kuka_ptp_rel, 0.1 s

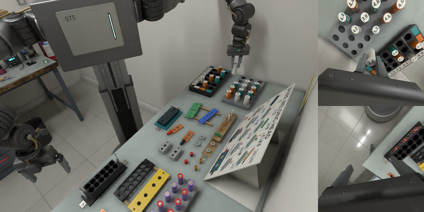R joints 82 38 -102 107 -76 -11 158, 472 -266 142, 0 0 -100, 0 100 0, 110. L joints 70 118 -113 98 -48 4 -133, 67 711 141, 0 0 -100, -37 -93 0, 25. Torso joints 852. Base. Camera 927 92 713, -76 12 -64, 25 96 -12

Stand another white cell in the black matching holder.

R: PTP_REL {A1 -0.20, A2 -0.01, A3 -0.06, A4 -0.27, A5 0.20, A6 -0.12, A7 -0.28}
L: PTP_REL {A1 0.78, A2 2.80, A3 -2.04, A4 0.83, A5 0.74, A6 -0.28, A7 -0.41}
L: GRIP(0.0)
SET_torso({t1 1.6})
